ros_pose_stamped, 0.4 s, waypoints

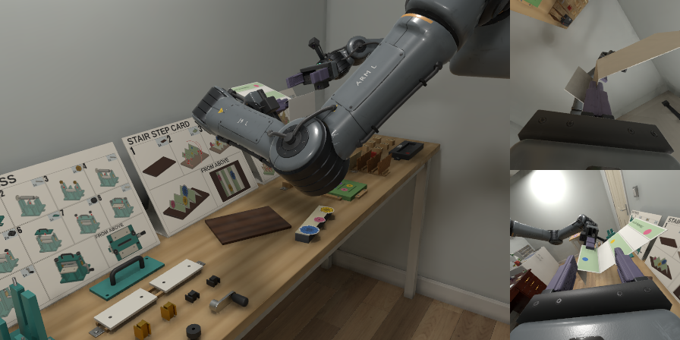R 514 -74 1198, -1 100 -7, 97 -1 -23, 70. L 481 72 1159, 0 -100 0, 61 0 79, 0. Base. Camera -124 979 1396, 57 -74 -35, -80 -60 -3
right_pose: {position: {x: 0.5143, y: -0.0743, z: 1.1980}, orientation: {x: -0.571, y: -0.455, z: -0.421, w: 0.538}}
right_gripper: {position: 0.0696}
left_pose: {position: {x: 0.4806, y: 0.0717, z: 1.1592}, orientation: {x: 0.671, y: 0.228, z: -0.228, w: 0.668}}
left_gripper: {position: 0.0000}
base: {forward: 0.0000, left: 0.0000, turn_left: 0.000}

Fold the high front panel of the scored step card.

right_pose: {position: {x: 0.4975, y: -0.0746, z: 1.1934}, orientation: {x: -0.601, y: -0.545, z: -0.394, w: 0.431}}
left_pose: {position: {x: 0.4803, y: 0.0714, z: 1.1593}, orientation: {x: 0.708, y: 0.046, z: -0.050, w: 0.703}}
base: {forward: 0.0000, left: 0.0001, turn_left: 0.000}
